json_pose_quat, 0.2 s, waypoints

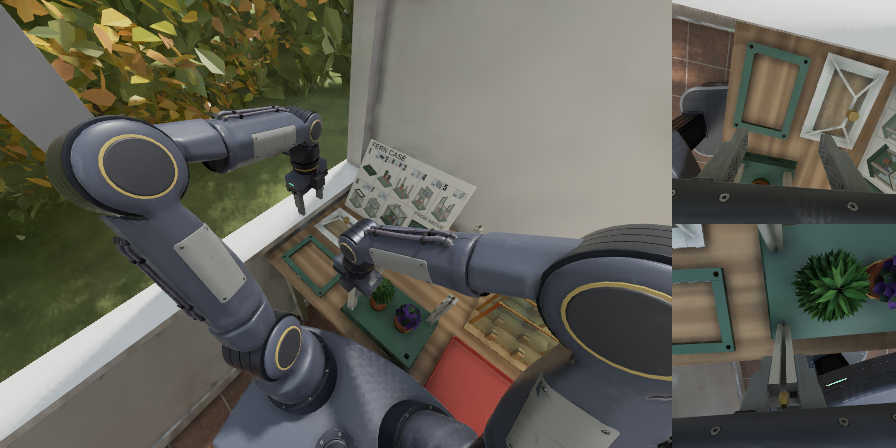R 278 113 169, 1 0 -100, -25 -97 0, 19. L 402 319 285, 0 0 -100, 99 -12 0, 68. Base. Camera 39 38 739, 56 30 -77, 48 -88 0
{"right": {"position": [0.278, 0.113, 0.169], "rotation": [0.002, -0.992, 0.128, -0.004], "gripper": 0.019}, "left": {"position": [0.402, 0.319, 0.285], "rotation": [0.002, 0.748, 0.664, 0.001], "gripper": 0.068}, "base": [0.000, 0.000, 0.000]}

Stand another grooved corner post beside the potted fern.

{"right": {"rotation": [-0.002, -0.992, 0.127, -0.002], "gripper": 0.037}, "left": {"rotation": [-0.001, 0.744, 0.669, -0.002]}, "base": [0.000, 0.000, 0.001]}
